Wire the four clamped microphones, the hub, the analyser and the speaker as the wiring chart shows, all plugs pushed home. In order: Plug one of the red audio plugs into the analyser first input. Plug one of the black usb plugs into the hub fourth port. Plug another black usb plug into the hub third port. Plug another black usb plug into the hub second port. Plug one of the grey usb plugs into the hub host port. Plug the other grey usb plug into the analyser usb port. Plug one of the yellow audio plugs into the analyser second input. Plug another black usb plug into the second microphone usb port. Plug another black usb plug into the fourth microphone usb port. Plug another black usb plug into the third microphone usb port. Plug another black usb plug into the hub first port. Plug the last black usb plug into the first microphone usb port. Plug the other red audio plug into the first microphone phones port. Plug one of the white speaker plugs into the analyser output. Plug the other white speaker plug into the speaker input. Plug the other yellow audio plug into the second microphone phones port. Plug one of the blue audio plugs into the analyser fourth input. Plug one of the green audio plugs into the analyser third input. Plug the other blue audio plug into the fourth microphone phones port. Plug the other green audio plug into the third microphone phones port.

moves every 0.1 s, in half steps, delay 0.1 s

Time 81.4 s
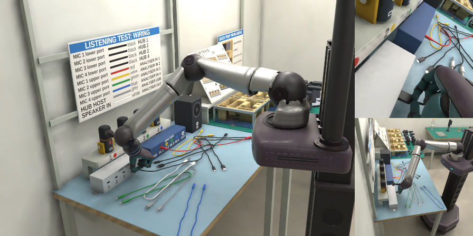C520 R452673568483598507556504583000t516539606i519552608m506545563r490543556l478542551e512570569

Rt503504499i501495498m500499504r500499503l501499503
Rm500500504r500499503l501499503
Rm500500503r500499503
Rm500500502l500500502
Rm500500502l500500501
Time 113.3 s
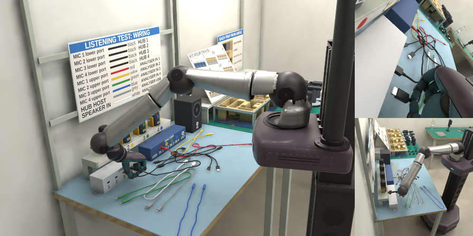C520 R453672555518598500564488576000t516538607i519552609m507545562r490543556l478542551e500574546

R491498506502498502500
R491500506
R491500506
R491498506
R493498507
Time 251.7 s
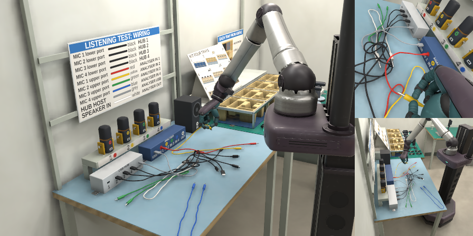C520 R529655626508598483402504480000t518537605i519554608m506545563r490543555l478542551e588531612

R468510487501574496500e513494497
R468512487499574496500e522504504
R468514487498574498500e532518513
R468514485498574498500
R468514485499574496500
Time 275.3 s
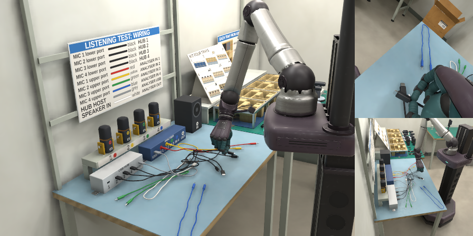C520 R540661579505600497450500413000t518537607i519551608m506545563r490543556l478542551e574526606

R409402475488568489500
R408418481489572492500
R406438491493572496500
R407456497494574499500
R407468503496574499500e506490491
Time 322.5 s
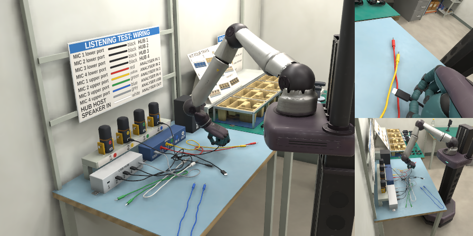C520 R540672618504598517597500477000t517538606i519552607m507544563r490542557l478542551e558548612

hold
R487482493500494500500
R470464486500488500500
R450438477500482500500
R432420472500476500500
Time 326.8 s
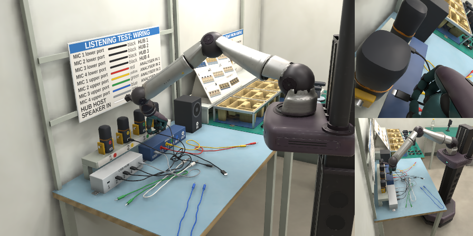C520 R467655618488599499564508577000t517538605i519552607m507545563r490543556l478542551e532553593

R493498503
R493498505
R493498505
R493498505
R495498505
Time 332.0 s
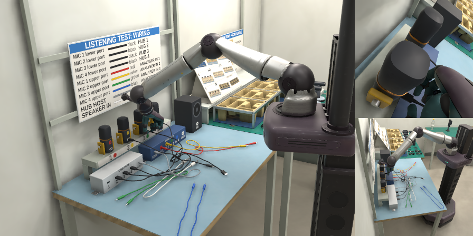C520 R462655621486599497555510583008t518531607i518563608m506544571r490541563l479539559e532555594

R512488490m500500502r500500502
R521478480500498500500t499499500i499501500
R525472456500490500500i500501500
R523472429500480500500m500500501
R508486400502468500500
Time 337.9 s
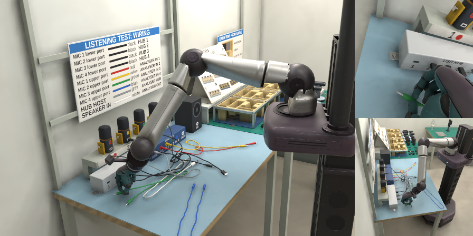C520 R442674532488598485451507587000t519537606i519555608m507544566r490541558l479541553e512561560

Rm500501498r500501499
hold
hold
Rm500501499r499501499
R502496498
R498482489499498504500
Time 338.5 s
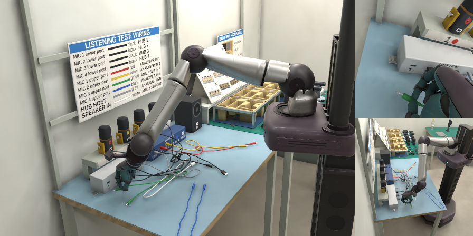C520 R442672532488598485451507587000t519537606i519555608m507545563r490542556l478541551e513560561

R495466474498498510500
R490444459497496516500
R486428448496494520500
R485414442495494524500
R487406442493496525500
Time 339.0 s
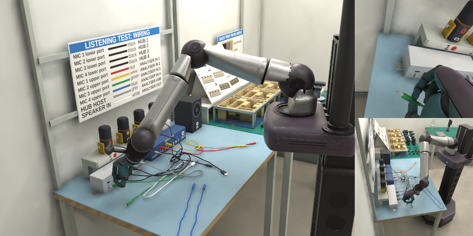C520 R439663525480597483449504586000t519537606i519555608m507545562r490542556l478542551e513555559

R492398449491500525500
R499392457491502525500
R507388467489504524500
R513386474489506524500e533434507
R518386483489510522500e538432512
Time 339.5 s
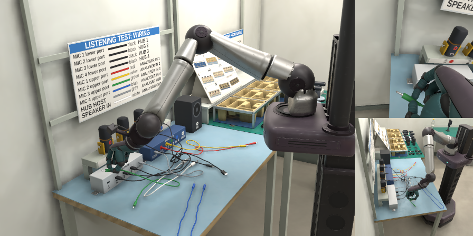C520 R438642516464591478449500586000t519537606i519555608m507545562r490542556l478541551e517542556

R522386490489512522500e540434512
R527386495490512520500
R535386501490514520500
R540388506490516520500
R547392512490518520500
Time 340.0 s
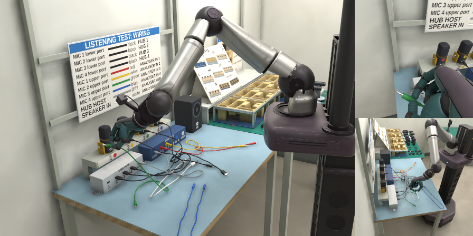C520 R442619514449582475456500590000t519537606i519555608m507545562r490542556l478541551e526528559

R551394519492520521500t500515491i503484488
R556398524492520519500
R561402529494522517500
R565406532494522517500
R565410532494524517500
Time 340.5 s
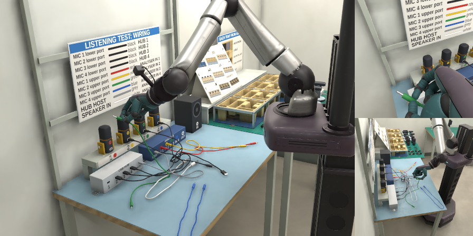C520 R452598518435573479469500595000t519537606i519555608m507545562r490542556l478542551e540513559

R563414529497522516500e577448495
R556426528497520514500
R544440523498516512500
R529460516
R516478510499506504500
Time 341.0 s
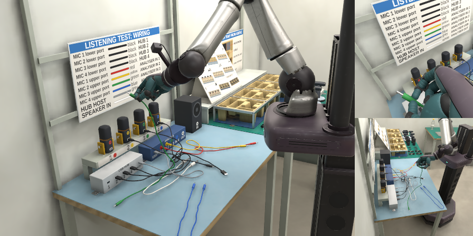C520 R463582524425565487483500599000t519537606i519555608m507545562r490542556l478542551e556502558

R507490504
hold
hold
hold
hold
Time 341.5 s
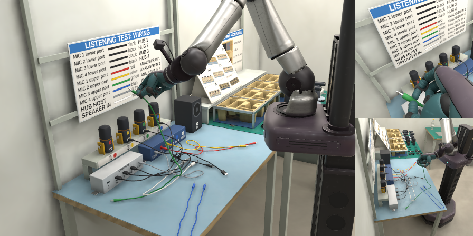C520 R463581524424564488484500599000t519537606i519555608m507545562r490542556l478542551e557501558

hold
hold
hold
hold
hold
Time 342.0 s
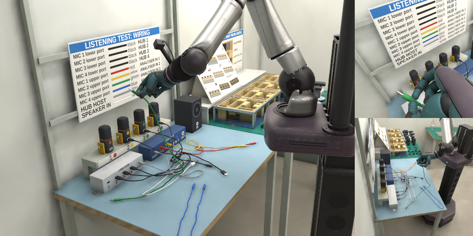C520 R463581524424564488484500599000t519537606i519555608m507545562r490542556l478542551e557501558

hold
hold
hold
Re494504507
Re485514523
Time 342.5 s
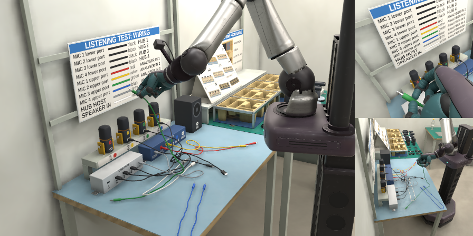C520 R463581524424564488484500599000t519537606i519555608m507545562r490542556l478542551e557501558

Re473524539
Re467534550
Re464542556
R516492503e480530547
R534484505500500502500e508508530
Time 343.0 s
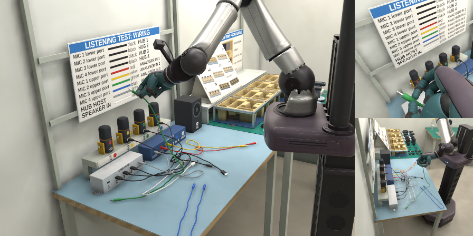C520 R464581524425565488484500599000t519537606i519555608m507545562r490542556l478542551e552507567

R560474508499500504500e546480516
R583464511499500506500e578462506
R599458514499500506500e602452501
R607456516499500506500e616452500
R611456517499500506500t500515492i504483487e619462508
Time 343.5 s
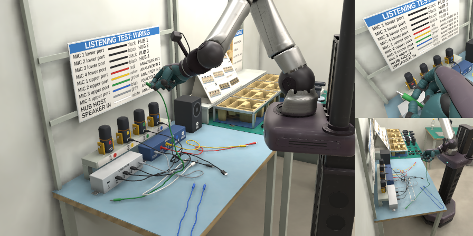C520 R477574526423562487484500599000t519537606i519555608m507545562r490542556l478542551e562503569

R611456515501500506500e603484534
R608448512501498506500e569516571
R600436508498496508500e543540597
R581418502498492508500
R558402494498488510500
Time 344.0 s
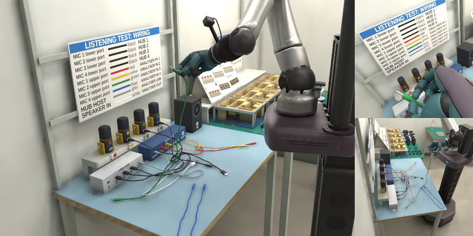C520 R498564528420559486483500598000t518537606i519555608m507545562r490542556l478542551e580501578

R530394484498484510500
R505388476498482510500
R485390472498480510500
R475392470496480509500
R474404470496482507500e494508509
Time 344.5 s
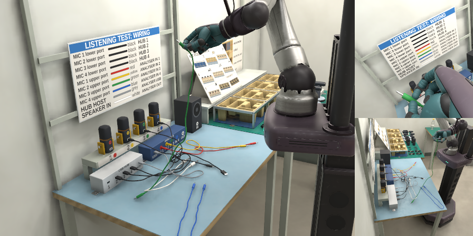C520 R501543524419554476471500596000t518537606i519555608m507545562r490542556l478542551e582509591

R477418475496484507500
R483442482499488506500
R492466490
hold
hold
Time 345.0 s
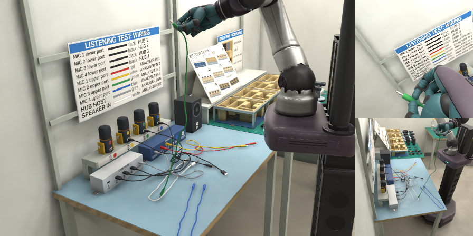C520 R497530519420550468463500593000t518537606i519555608m507545562r490542556l478542551e580510593

hold
hold
hold
hold
hold
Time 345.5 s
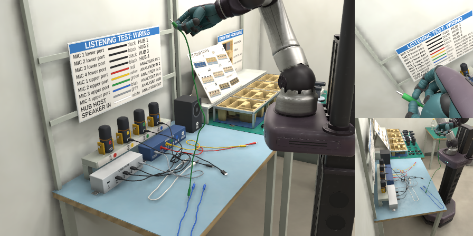C520 R497529519420550468463500593000t518537606i519555608m507545562r490542556l478542551e580510593

hold
R502500498
hold
hold
R504500501
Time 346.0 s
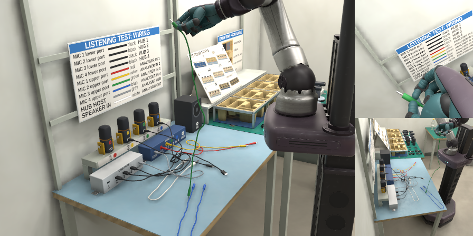C520 R497530519420550468463500593000t518537606i519555608m507545562r490542556l478542551e580510593

Rt499514492i504483486
hold
hold
hold
hold
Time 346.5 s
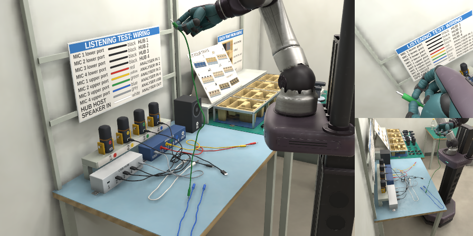C520 R497530519420550468463500593000t518537606i519554608m507545562r490542556l478542551e580510593

hold
hold
hold
R484496490500492500500
R465492481500482500500
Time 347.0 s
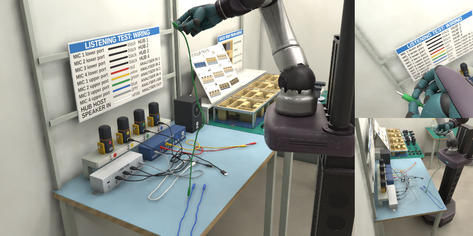C520 R497530519420550468463500593000t518537606i519554608m507545562r490542556l478542551e580510593

R439486467500470498500
R423484458500460498500
R410482453502454498500
R405486448502452498500
R407504448505452497500
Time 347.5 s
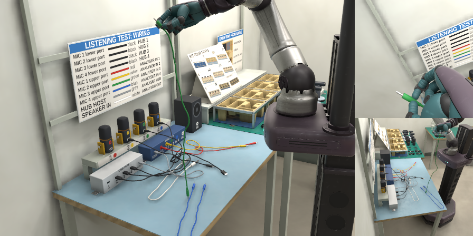C520 R482527510432552448440500580000t518537606i519554608m507545562r490542556l478542551e571514594

R414530452505456495500
R436562462507464493500
R462588476507474493500
R485604485510484492500
R496612491510490492500
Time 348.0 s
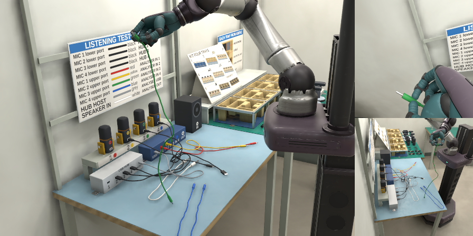C520 R470537502447557437423500564000t518537606i519554608m507545562r490542556l478542551e561520595

R501614494510492492500
R503614495512494490500
R507614497512494490500
R509614496515496489500
R511614498515498489500
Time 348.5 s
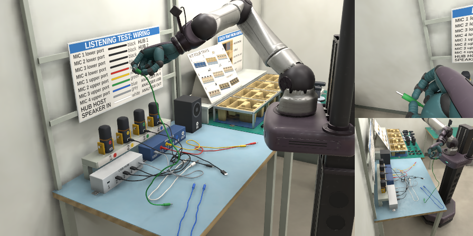C520 R470563501455566440420500560000t518537606i519554608m507545562r490542556l478542551e556524595

R513614499517498489500e464512484
R513614499517498487500e460516484
R513614499517498487500e455520480
R513614499517498487500e453520478
R515612499517498487500e450522475
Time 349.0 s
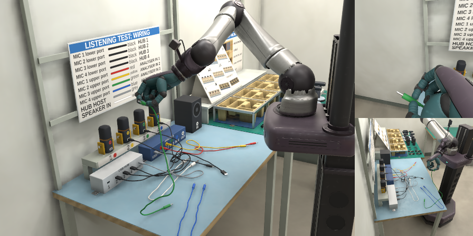C520 R472585501461575447419500559000t518537606i519554608m507545562r490542556l478542551e550526593

R515612499517498487500e448526473
R515612499519498488500e445530470
R513614499519498488500e441536467
R513614499519500488500e441540467
R513610499517500489500e442544466
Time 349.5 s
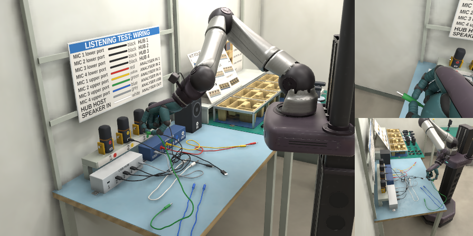C520 R474608501469584456418500558000t518537606i519554608m507545562r490542556l478542551e539532588

R513604499517498489500e446544466
R513590499514498491500e453540470
R510574500512498492500e463536474
R508548500
R504524501
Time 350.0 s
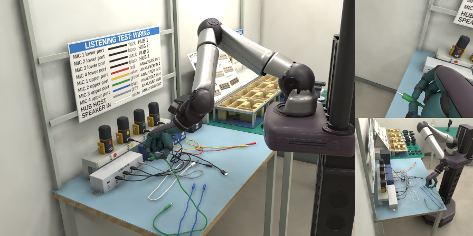C520 R476627500475590464418500557000t518537606i519554608m507545562r490542556l478542551e529540582

Rt499514493i504483485
hold
hold
hold
hold
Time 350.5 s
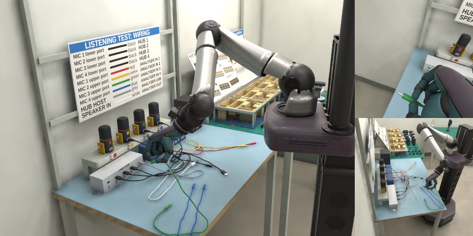C520 R476630500476591465418500557000t518537606i519554608m507545562r490542556l478542551e528542581

hold
R495512505502510498500
R485526511505520497500
R472546517507534493500
R461562521508544491500
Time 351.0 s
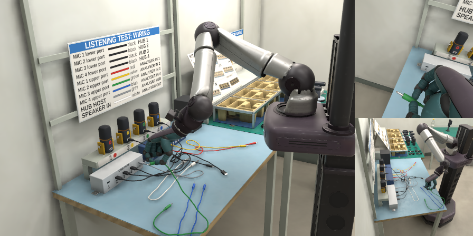C520 R474633502474592469423500564000t518537606i519554608m507545562r490542556l478542551e525544577

R452576525510556490500e445566440
R445588529511562488500
R442594533511568486500
R440596533510570484500
R440598533508570483500
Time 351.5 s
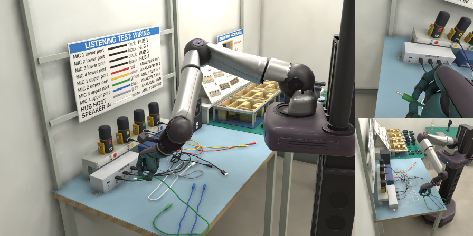C520 R464649507473595485452501588000t518537606i519554608m507545562r490542556l478542551e516555567

R438596534508568483500
R442594533505564485500
R447590530503558486500
R460586524502546490500
R474582519502534492500
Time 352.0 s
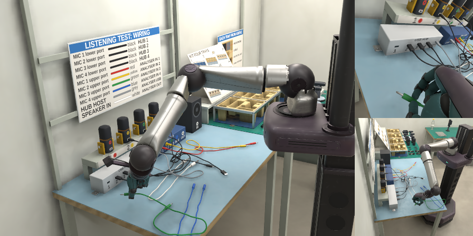C520 R452668514481598499496500600000t518537606i519554608m507545562r490542556l478542551e509574552

R485568511
R494552507t500510495i503486489e502552480
R497530504t500503499i501495497e502532490
Rt500499500i500501500
R502504500t500497501i500503500
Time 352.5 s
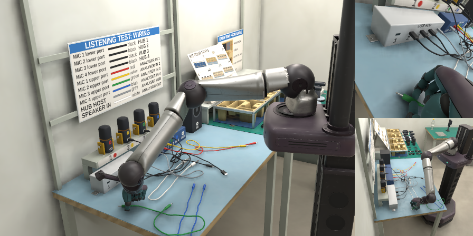C520 R449680516483599502507499600000t518536606i519555608m507545562r490542556l478542551e509587545

Rt500495500i499505499
Rt500493500i499508500m500499505r500500503l500500503
Rt500497500i499506500m500498507r500499504l500499503
Rm500498507r500498507l501498506
Rm500500506r500500504l501498504
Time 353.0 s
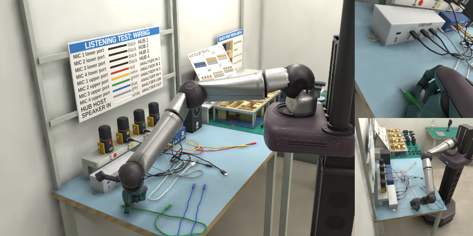C520 R449681516483599502507499600008t517530606i518563608m507544568r490542560l478541554e509587545

R502492502m500500505r500501503l500500503
R502484502r500500502l500500502
R502474502
R506464501
R527452499r500499501l500500501
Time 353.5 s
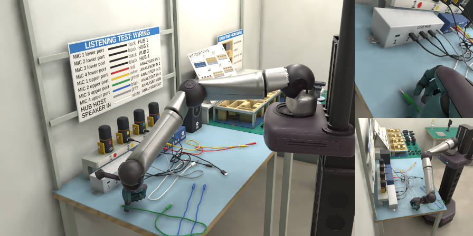C520 R449678516483599502507500600008t518530607i518564608m507543574r490541565l478539559e509585546

R546446497
R543458499r500500501
Rr500500501
R512490500
hold
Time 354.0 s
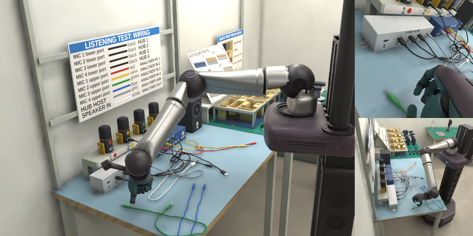C520 R455671515483599502507500600008t518530607i518564608m507543574r490540566l478539560e509579550

hold
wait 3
R504498503 B500501500
R505498505 B501502500
R508498510 B501504500
R510498512 B502506500
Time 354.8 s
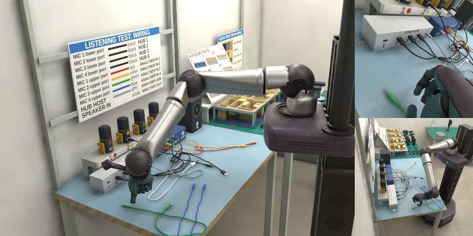C520 R455670515483599502507500600008t518530607i518564608m507543574r490540566l478539560e509579551

R511498517 B502508500
R512498519 B503509500
R516498524 B503510500
R519498528 B503511500
R521498529 B504513500
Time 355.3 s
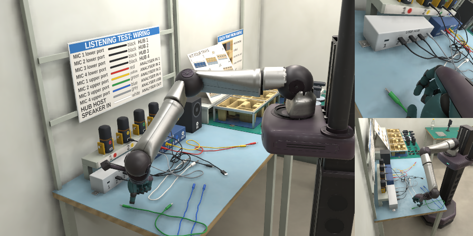C520 R454671515483599502507500600008t518530607i518564608m507543574r490540566l478539560e507578550

R522498531 B504514500
R522498533 B504514500
R523498535 B504515500
R525498538 B505515500
R525500536 B505515500
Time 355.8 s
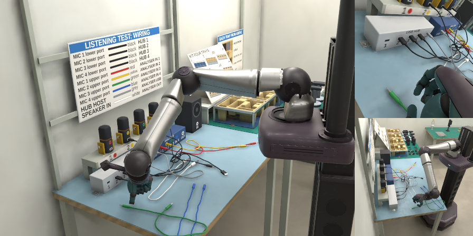C520 R454670514483599502507500600008t518530607i518564608m507543574r490540566l478539560e504576550

R525498538 B505516500
R525498538 B504516500
R525498536e514496540 B504515500
R525498536 B504514500
R523498535 B504514500
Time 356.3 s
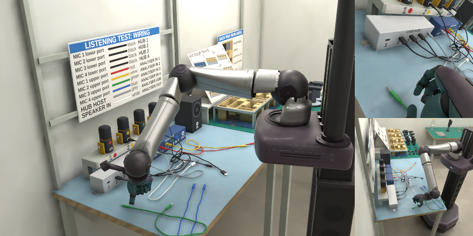C520 R454670514483599502507500600008t518530607i518564608m507543574r490540566l478539560e502574549

R520498531 B504513500
R521500529 B504512500
R519498528 B503511500
R518498524 B503510500
R516498522 B503508500
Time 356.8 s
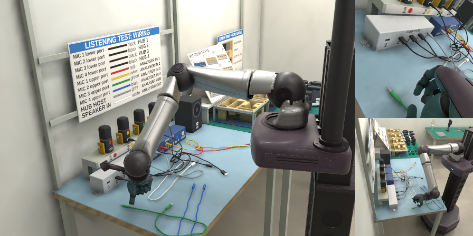C520 R454670514483599502507500600008t518530607i518564608m507543574r490540566l478539560e500572549

R513498517 B502506500
R509498514 B501505500
R508498510
B500501500
hold
